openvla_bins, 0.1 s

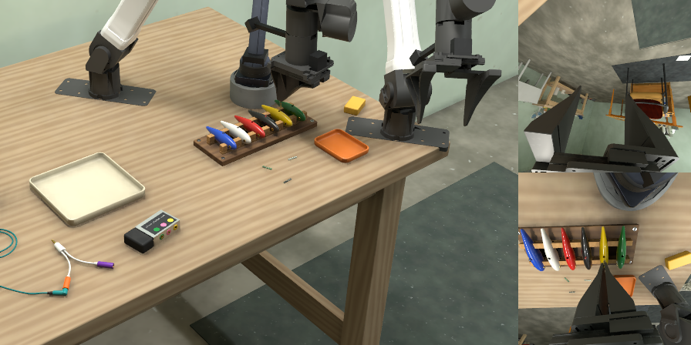R 41 -148 1642, -1 83 55, 65 -42 64, 3. L 301 -90 1418, -4 100 -7, 99 5 10, 75. Camera 886, 3 -82 -57

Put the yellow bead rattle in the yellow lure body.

128 129 128 128 128 128 0 128 128 128 128 128 128 255
